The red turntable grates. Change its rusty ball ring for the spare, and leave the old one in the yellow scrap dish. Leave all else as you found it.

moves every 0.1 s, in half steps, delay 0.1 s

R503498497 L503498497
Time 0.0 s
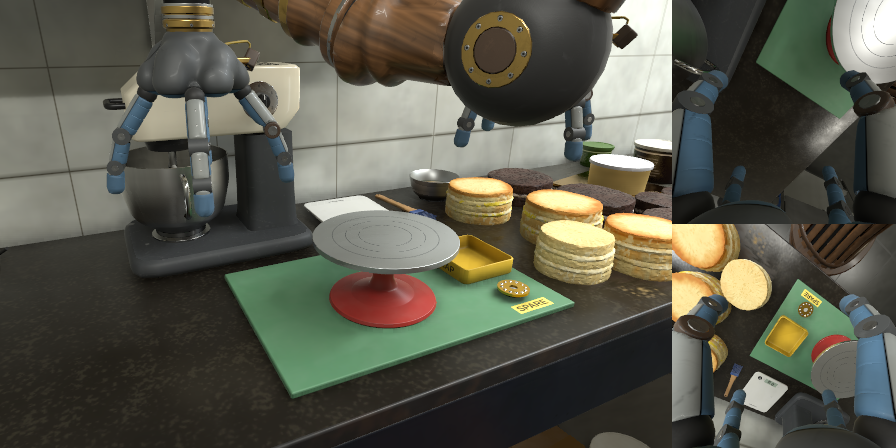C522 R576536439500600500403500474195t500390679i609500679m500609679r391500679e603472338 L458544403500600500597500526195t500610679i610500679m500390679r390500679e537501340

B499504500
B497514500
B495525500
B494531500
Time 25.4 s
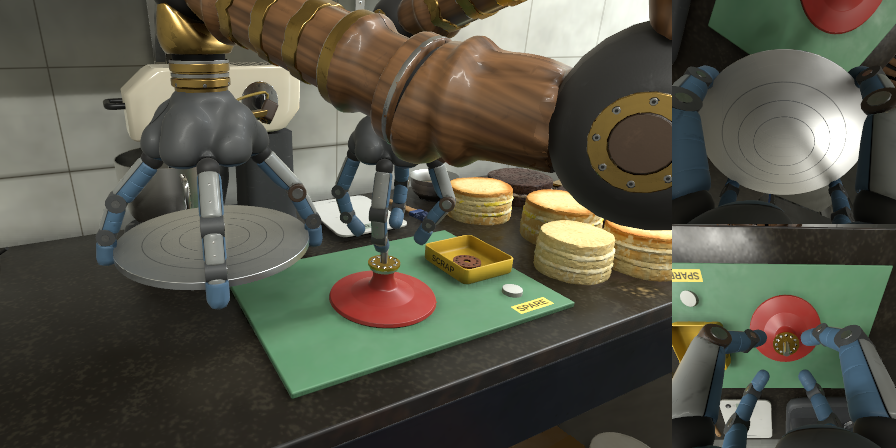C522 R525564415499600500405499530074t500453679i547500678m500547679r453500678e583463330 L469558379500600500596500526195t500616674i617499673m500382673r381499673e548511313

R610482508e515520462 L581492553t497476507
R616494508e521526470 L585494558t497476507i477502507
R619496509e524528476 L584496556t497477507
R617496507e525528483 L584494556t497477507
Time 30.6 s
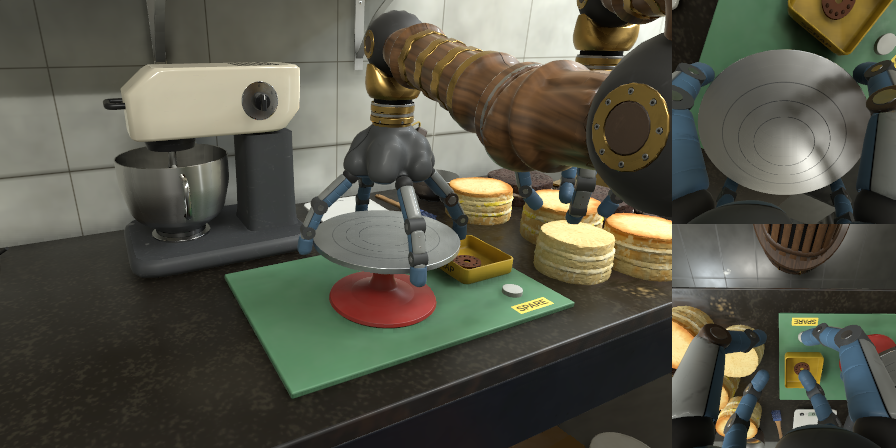C522 R590558421500600500405500531074t500453679i547500678m500547679r453500678e597478317 L520573416500600500597500526195t500624669i623499669m500375668r374500668e554511317

L499452496t500508494i510500495m500492496r492500496
L497434494t500504497m500497498
L491426490i502500499m500499499
L484432485
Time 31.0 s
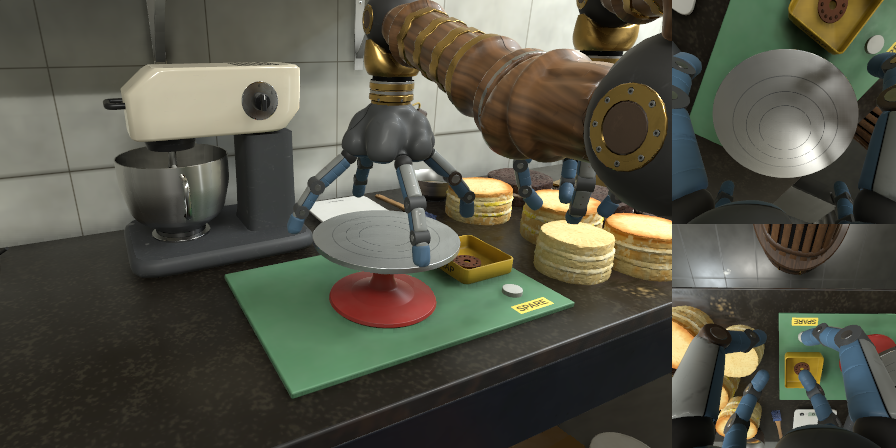C522 R590558421500600500405500531074t500453679i547500678m500547679r453500678e597478317 L519562415499600501597500526195t500634661i635500663m500365663r365500663e553511317

L485450487
L492468491
hold
L500496497
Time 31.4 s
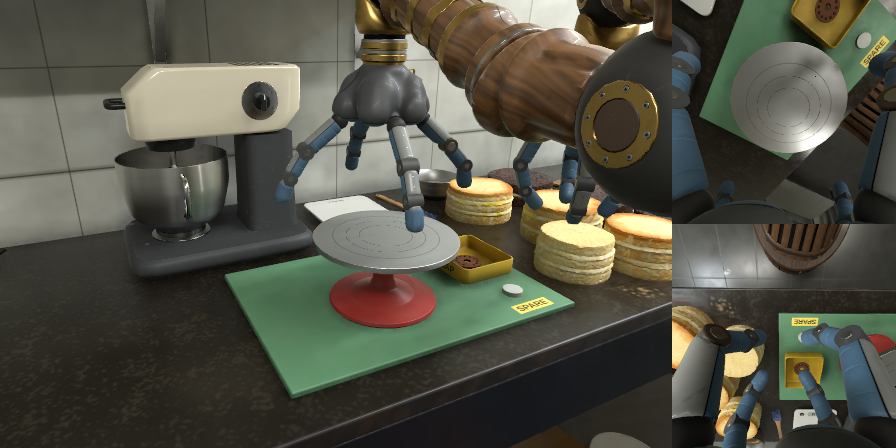C522 R590558421500600500405500531074t500453679i547500678m500547679r453500678e597478317 L516552413500600501597500526195t500635661i635500663m500365663r365500663e552510318

L501498499
hold
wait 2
L504498499
L507498499
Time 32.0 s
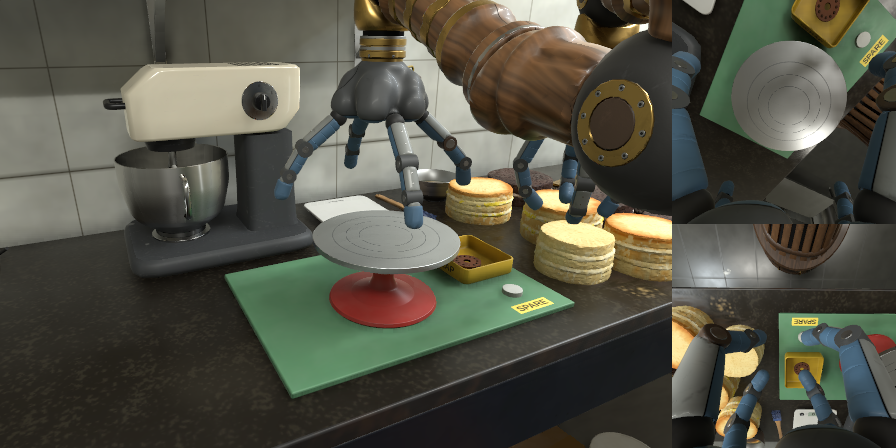C522 R590558421500600500405500531074t500453679i547500678m500547679r453500678e597478317 L516552413500600500597500526195t500635661i635500663m500365663r365500663e552510319

hold
hold
L501498499
hold
